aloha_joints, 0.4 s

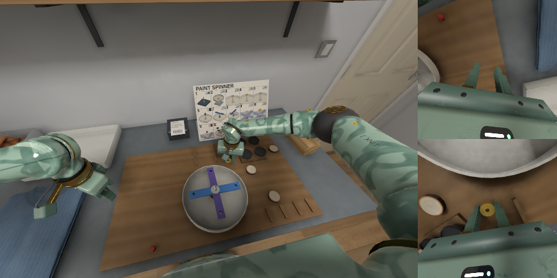R joints 81 31 -109 81 -119 75 -127, 491 -189 28, -1 0 -100, 34 94 0, 30. L joints 95 64 -105 128 109 -93 63, 356 263 168, 0 0 -100, 51 86 0, 32. Torso joints 387. Base. Head -12 47. Camera 127 -16 604, 67 -14 -73, -20 -98 0
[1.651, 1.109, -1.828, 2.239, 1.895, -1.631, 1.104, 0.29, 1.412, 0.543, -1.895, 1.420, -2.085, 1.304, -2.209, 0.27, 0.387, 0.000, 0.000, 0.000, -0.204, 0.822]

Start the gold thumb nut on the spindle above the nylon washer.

[1.651, 1.110, -1.828, 2.241, 1.895, -1.631, 1.104, 0.29, 1.488, 0.577, -1.901, 1.531, -2.084, 1.362, -2.205, 0.16, 0.387, 0.000, 0.000, 0.000, -0.203, 0.822]
